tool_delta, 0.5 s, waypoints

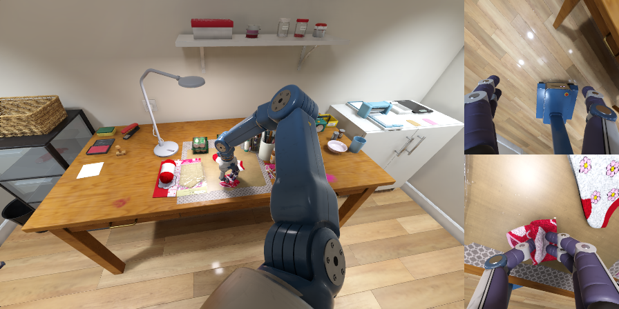R -2 658 568, 8 100 4, 78 -9 62, 12, tips 0 -16 145, 12 14 147, -12 14 147. L -603 481 75, 0 100 0, 59 0 81, 126, tips 0 75 145, 12 -74 147, -12 -74 147. Camera 678, 1 66 75, 100 -1 0

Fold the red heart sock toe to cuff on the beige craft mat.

R501498498524500499514t500494500i500509500m500509500 L501500501500500500500
